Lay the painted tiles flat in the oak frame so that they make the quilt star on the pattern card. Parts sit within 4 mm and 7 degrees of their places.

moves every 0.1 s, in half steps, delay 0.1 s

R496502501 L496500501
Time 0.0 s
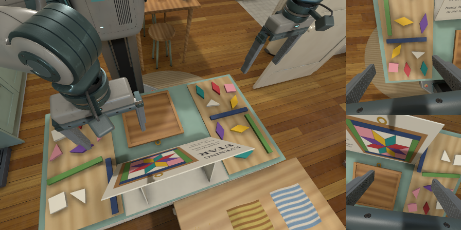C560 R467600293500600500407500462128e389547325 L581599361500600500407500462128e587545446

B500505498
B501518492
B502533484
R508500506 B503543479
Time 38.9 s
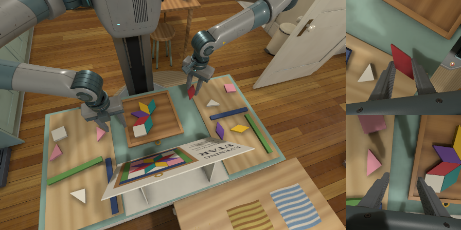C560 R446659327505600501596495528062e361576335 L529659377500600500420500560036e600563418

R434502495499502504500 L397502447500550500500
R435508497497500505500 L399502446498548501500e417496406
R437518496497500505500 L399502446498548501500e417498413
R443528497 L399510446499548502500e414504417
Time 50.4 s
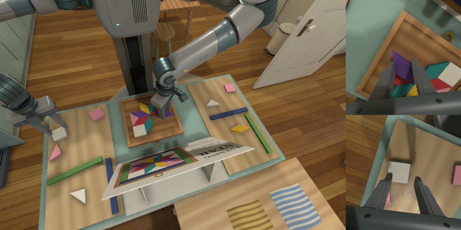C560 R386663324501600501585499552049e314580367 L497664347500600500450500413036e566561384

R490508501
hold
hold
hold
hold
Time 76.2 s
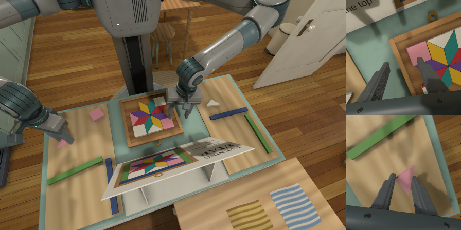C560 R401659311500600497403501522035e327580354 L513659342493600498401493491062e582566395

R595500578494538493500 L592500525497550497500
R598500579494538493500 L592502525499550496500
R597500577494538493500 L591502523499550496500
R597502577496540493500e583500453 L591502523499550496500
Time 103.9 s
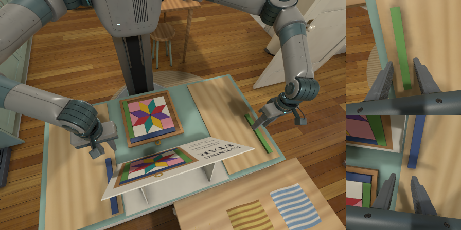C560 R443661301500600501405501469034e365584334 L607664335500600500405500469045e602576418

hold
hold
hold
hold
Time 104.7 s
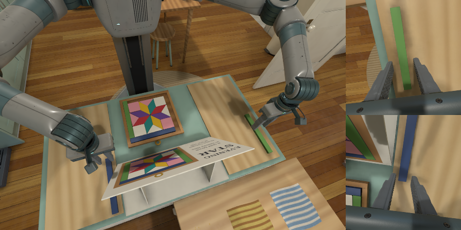C560 R442664294500600500405500469034e366586333 L607664335500600500405500469045e602576418

L499536502
L499526502
L499516502
hold
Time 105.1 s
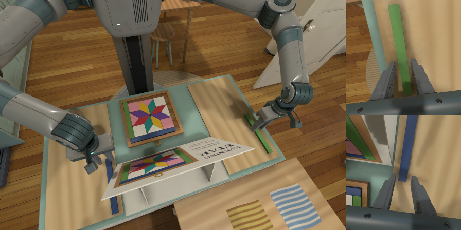C560 R442664294500600500405500469034e366586333 L607670335500600500405500469034e601580417

hold
hold
L498500501499500498466
hold
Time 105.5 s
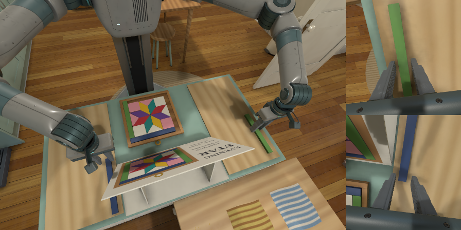C560 R442664294500600500405500469034e366586333 L607671335500600500405500469034e601580417

hold
L499500502
L499496502
L499480502
L495460505
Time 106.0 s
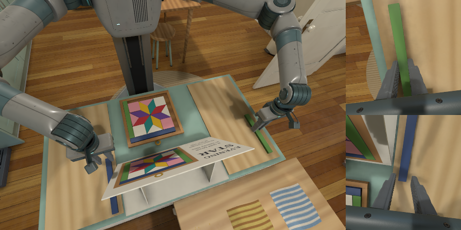C560 R442664294500600500405500469034e366586333 L607671335500600500405500469020e601580417

L476442517
L451438532e513458525
L418448549e517454539
Re506498498 L394464561
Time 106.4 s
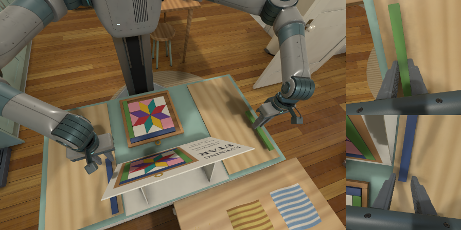C560 R442664294500600500405500469034e366586333 L604664336501600500405501469020e603576420

R498502501 L377480568
L369492566
L363498561
L362502556
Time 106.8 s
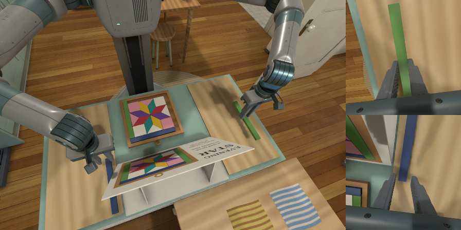C560 R442664294500600500405500469034e366586333 L586659346501600499405501469020e606569427

L360502548
L358502542
L355502537e475490455
L354502533e466488441
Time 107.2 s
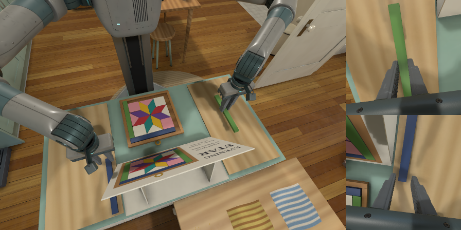C560 R442664294500600500405500469034e367586333 L565659354501600500405501469020e605568425

L354500527e459488432
R499500502 L354500520e450488422
L354500512e439488413
L353504508
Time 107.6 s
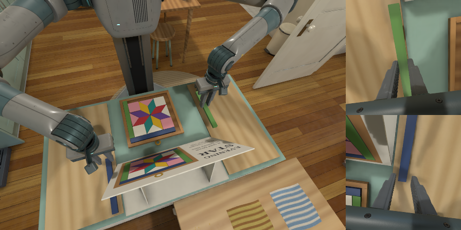C560 R442664294500600500405500469034e366586333 L542659359501600500405501469020e599566416

L354510502
L356518497
L376524494
L403526493e434516433
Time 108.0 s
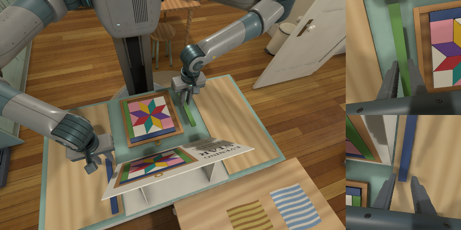C560 R442664294500600500405500469034e366586333 L521660360501600500405501469020e587566400

L441520495e458508459
L471510500
hold
hold
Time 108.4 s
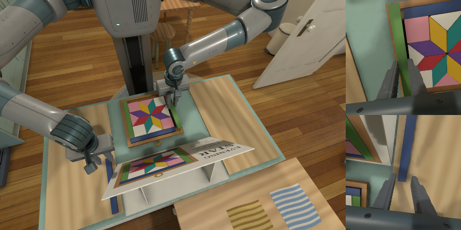C560 R441664294500600500405500469034e366586333 L506663359501600500405501469020e578568392

L501502502
hold
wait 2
L503502503
hold
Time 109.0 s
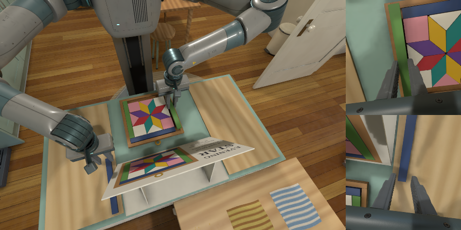C560 R441664294500600500405500469034e366586333 L505663359500600500405500469020e578568391

hold
hold
hold
R504514499 L501516502498502501500
R505528497 L501528502
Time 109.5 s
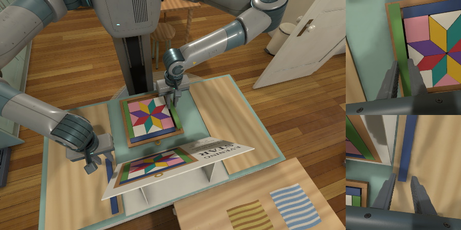C560 R441664294500600500405500469034e366586333 L506663359500600500405500469020e578568392

R505538497 L501534504
R504536499 L501528502
R502526499 L495516503
R501516502 L491508505
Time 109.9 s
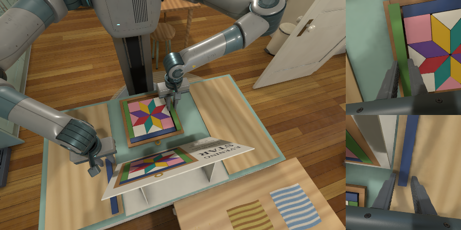C560 R442670293500600500405500469034e368589333 L506668359500600500405500470020e578571391

L491504506
L495504505
L499506502
L501506502
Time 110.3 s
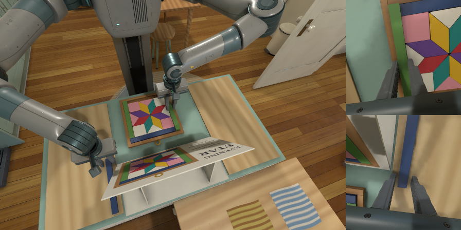C560 R442671293500600500405500469034e368590333 L505669359500600499405500470020e577572391

hold
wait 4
R503500503
hold
hold
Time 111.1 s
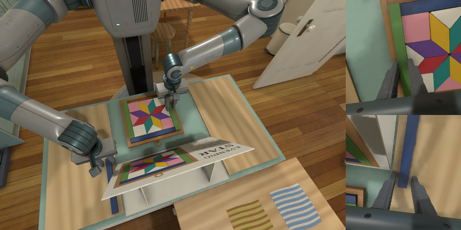C560 R442671293500600500405500469034e368590333 L505669359500600500405500470020e577572391

hold
hold
R501500502501500502466 L501502502500500500510
hold
hold
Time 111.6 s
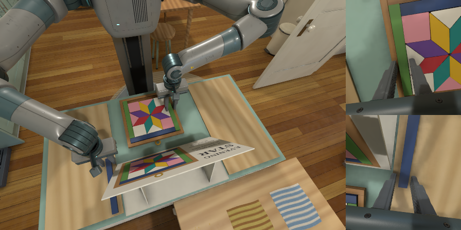C560 R443671293500600500405500469021e368590333 L505669359500600500405500470030e577572391

hold
R499490502 L501490502
R499470502 L501472502
R491450513500502500500 L507454504
R477436531499508498500 L523448510
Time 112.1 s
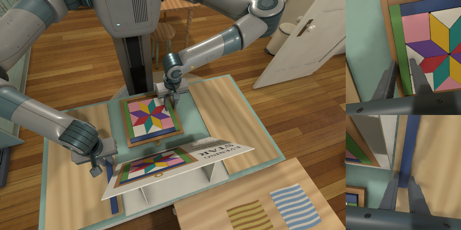C560 R442670293499600500405500469020e369589333 L505668359500600500405500470030e578571391

R474440557500520500500 L543454515
R485454585500534500500e459470511 L563466518e549472551
R510472601500544500500e481478505 L576482521e555484558
R531488610500548500500 L584492521e556492562
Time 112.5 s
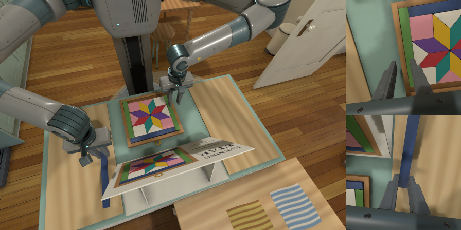C560 R439660300500600499403500477020e362584335 L510660361500600499405500470030e583567396

R546496610502550499500 L587500522e559498567
R554502608502552499500 L587502522e552500565
R559502606502552499500 L585500523e551500567
R563502605502552499500 L585500523e547500566
